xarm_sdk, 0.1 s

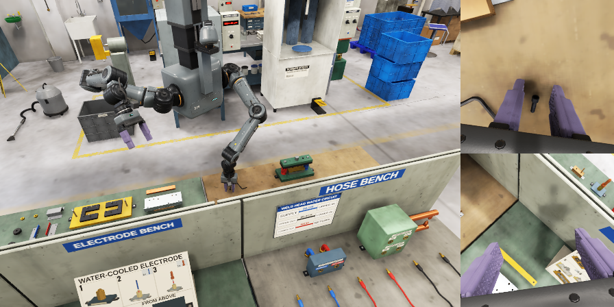R 301 -521 1444, 59 -1 -81, 34 -90 26, 94. L 345 -79 867, 0 0 -100, -80 -61 0, 34. Base. Camera 1206 -856 2072, -58 53 -62, 69 72 -3
right.set_servo_cartesian([300.8, -520.5, 1443.6, 162.0, -31.9, 30.7])
right.set_gripper_position(850)
left.set_servo_cartesian([345.5, -78.9, 867.4, -179.9, -0.1, -52.7])
left.set_gripper_position(310)
base.move(0.0, 0.0, 0.0)

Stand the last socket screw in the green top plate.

right.set_servo_cartesian([300.9, -520.5, 1443.7, 162.0, -32.0, 30.7])
left.set_servo_cartesian([345.8, -78.0, 864.2, -179.9, -0.1, -52.7])
